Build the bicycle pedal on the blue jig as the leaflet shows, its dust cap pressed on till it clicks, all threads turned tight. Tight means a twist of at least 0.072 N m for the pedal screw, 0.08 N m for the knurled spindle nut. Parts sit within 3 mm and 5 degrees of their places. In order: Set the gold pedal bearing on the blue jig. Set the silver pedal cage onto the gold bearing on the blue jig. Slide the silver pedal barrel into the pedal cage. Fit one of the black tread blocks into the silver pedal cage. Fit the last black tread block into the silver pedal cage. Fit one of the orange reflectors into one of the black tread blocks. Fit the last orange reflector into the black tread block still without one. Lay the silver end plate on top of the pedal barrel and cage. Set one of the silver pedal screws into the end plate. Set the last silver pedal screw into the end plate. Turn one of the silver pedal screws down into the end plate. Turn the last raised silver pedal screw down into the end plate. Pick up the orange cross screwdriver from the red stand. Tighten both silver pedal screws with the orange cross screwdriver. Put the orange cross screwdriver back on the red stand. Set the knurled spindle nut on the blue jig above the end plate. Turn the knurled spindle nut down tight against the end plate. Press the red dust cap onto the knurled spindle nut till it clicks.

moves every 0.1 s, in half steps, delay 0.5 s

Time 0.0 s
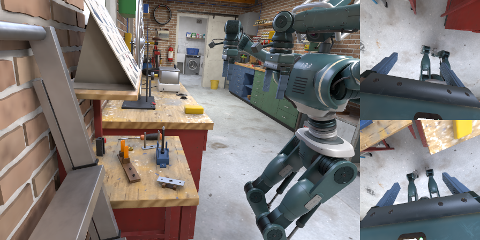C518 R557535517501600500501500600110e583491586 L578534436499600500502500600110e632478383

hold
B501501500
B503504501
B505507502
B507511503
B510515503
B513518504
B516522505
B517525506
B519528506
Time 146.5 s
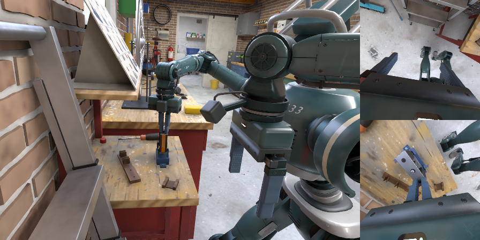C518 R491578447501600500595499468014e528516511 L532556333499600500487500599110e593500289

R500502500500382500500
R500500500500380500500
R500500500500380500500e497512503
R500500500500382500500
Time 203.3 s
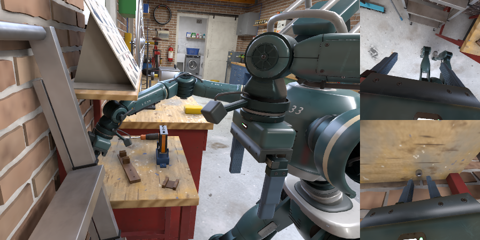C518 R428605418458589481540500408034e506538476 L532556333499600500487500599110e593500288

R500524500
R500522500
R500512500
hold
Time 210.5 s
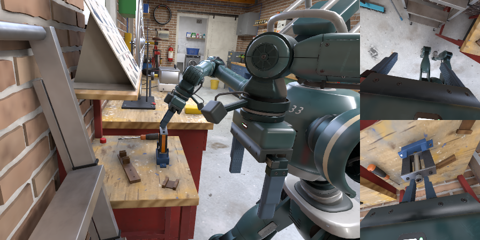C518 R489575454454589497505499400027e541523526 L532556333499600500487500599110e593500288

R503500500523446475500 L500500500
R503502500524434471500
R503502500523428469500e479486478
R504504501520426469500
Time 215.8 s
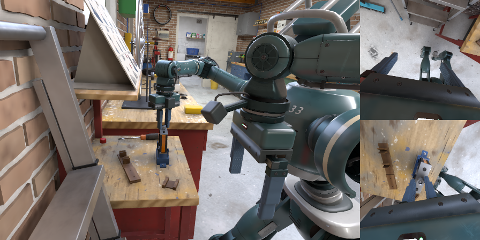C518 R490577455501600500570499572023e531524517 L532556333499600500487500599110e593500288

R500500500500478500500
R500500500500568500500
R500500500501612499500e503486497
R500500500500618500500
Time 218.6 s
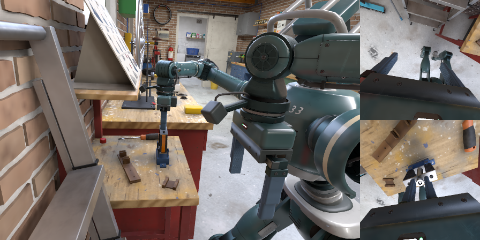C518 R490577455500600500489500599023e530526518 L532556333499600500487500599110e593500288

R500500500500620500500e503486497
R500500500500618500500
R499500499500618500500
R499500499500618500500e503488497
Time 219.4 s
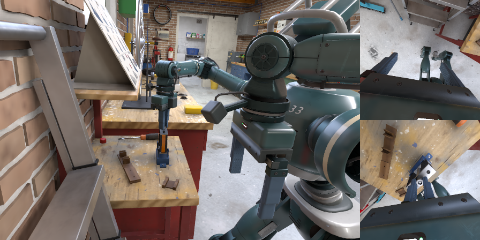C518 R490577455501600500556499583017e530524517 L532556333499600500487500599110e593500288

R499500499500522500506
R500500500500434500500
R501500501500388500500e499508501
R500500500500380500500
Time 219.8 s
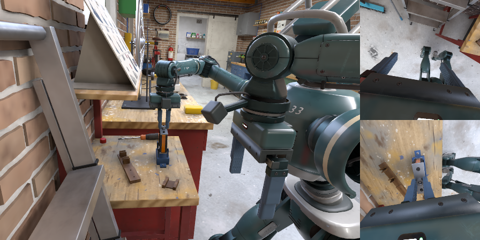C518 R490577455501600500599499510017e531522517 L532556333499600500487500599110e593500288

R500500500500380500500
R500500500500382500500e497510503
R500500500500380500500
R500500500500382500500
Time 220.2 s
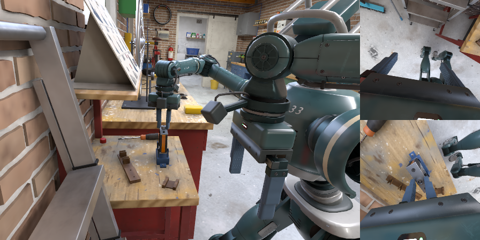C518 R490577455501600500600499491023e531522517 L532556333499600500487500599110e593500288

R500502500500382500500e499508501
R500500500500382500500
R500498500500380500500
R500500500500390500500
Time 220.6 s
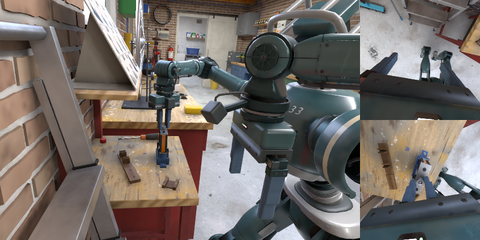C518 R490577455501600500570499572023e530524517 L532556333499600500487500599110e593500288

R500500500500430500500e500502500
hold
hold
hold
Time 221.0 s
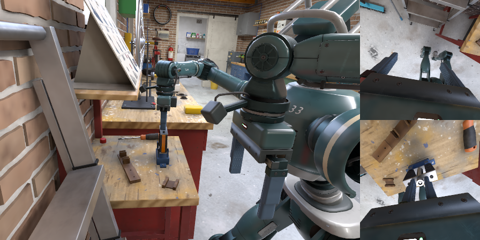C518 R490577455501600500489500599023e530526518 L532556333499600500487500599110e593500288

R500500500500550500477
R500500500500598500500
R500500500500618500500e503490500
R500500500500618500500
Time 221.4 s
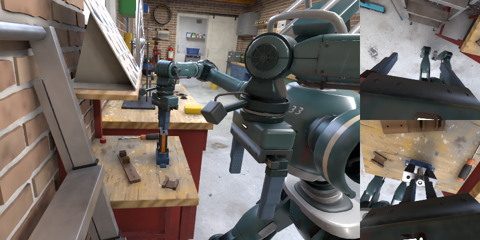C518 R490577455501600500440500580023e530527518 L532556333499600500487500599110e593500288

R500500500500620500500e504486499
R500500500500618500500
R500500500500620500500
R500500500500620500500e503486497
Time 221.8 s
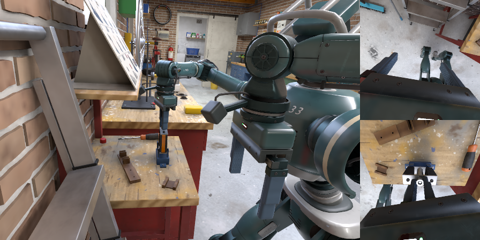C518 R490577455501600500471500596018e530527518 L532556333499600500487500599110e593500288

R500500500500618500500
R500500500500620500500
R500500500500622500500e503488497
R499500499500602500510
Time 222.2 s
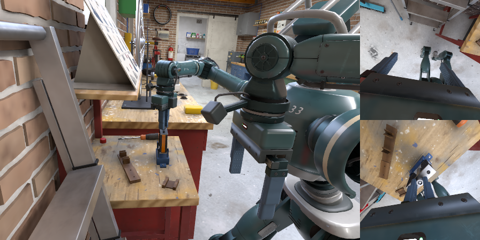C518 R490577455501600500555499584017e530524517 L532556333499600500487500599110e593500288

R499500499500520500506
R500500500500434500500
R501500501500390500500e500508503
R500500500500382500500
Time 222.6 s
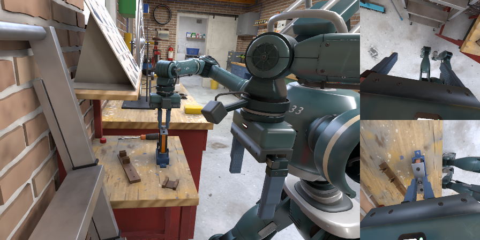C518 R490577455501600500600499510017e531522517 L532556333499600500487500599110e593500288

R500500500500380500500
R500502500500380500500e497510503
R500502500500380500500
R500500500500380500500
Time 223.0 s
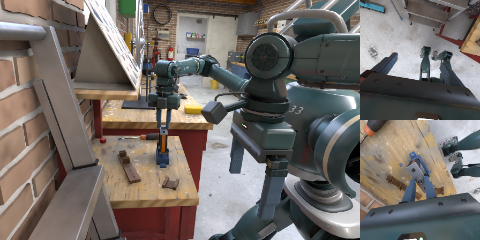C518 R490577455501600500600499492023e531522517 L532556333499600500487500599110e593500288

R500500500500382500500e499508501
R500500500500380500500
R501500499500380500500
R500500500500398500477
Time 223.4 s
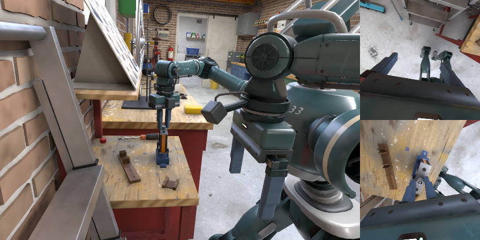C518 R490577455501600500570499572023e531524517 L532556333499600500487500599110e593500288

R500500500500480500500e500500500
R500500500500566500500
R500500500501610499500e503486497
R500500500500618500500
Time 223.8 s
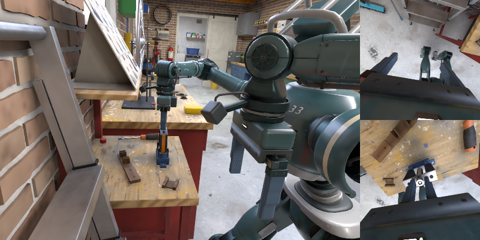C518 R490577455501600500489500599023e530526518 L532556333499600500487500599110e593500288

R500500500500620500500
R500500500500618500500e503490500
R500500500500618500500
R500500500500618500500e503486497
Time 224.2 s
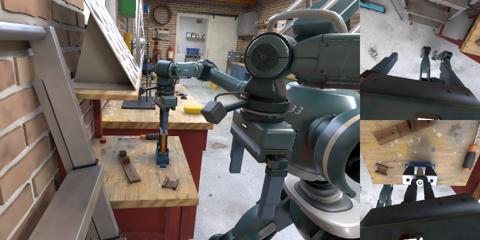C518 R490577455500600500471500596017e530527518 L532556333499600500487500599110e593500288

R500500500500618500500
R500500500500620500500
R500500500500620500500e504488499
R500500500500604500510
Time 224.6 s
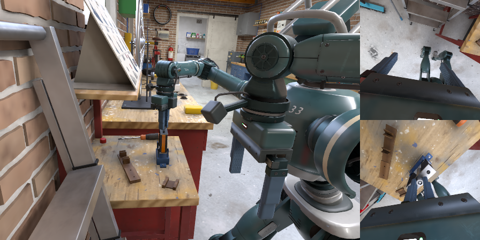C518 R490577455501600500556500583017e530525518 L532556333499600500487500599110e593500288

R499500499500520500506
R499500499500434500500e499504501
R500500500500390500500
R501500501500382500500
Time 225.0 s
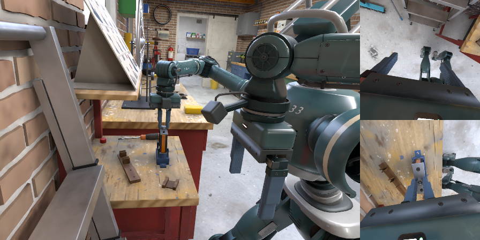C518 R490577455501600500599499511017e531523517 L532556333499600500487500599110e593500288

R500502500500382500500e497508500
R500500500500378500500
R500500500500378500500
R500500500500382500500
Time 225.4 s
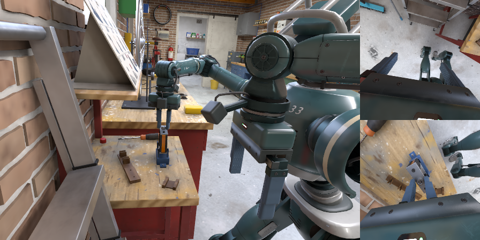C518 R490578455501600500600499492023e531522517 L532556333499600500487500599110e593500288

R500500500500380500500e497508500
R500500500500382500500
R500500500500382500500
R500500500500396500477e499506501
